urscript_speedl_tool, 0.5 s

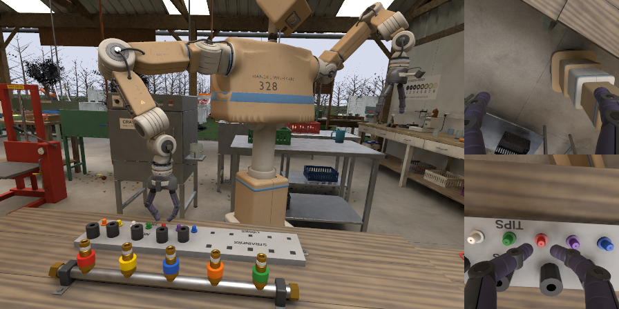R -205 372 683, -1 100 0, 100 1 -6, 21, tips 0 -19 146, 0 18 146. L 602 14 903, 0 100 0, -90 0 -44, 126, tips 0 75 146, 0 -74 147. Base. Camera 1275, 1 23 97, 100 -4 0

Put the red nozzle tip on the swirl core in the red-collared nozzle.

speedl(in_tool([0.000, 0.001, 0.004, -0.02, 0.00, 0.03]), a=5) # right
rq_move(213) # right
set_thumb([0.000, 0.000, 0.000]) # right
set_index([0.000, 0.000, 0.000]) # right
speedl(in_tool([0.000, 0.000, 0.000, 0.00, 0.00, 0.00]), a=5) # left
rq_move(0) # left
set_thumb([0.000, 0.000, 0.000]) # left
set_index([0.000, 0.000, 0.000]) # left
set_base([0.000, 0.000, 0.000])
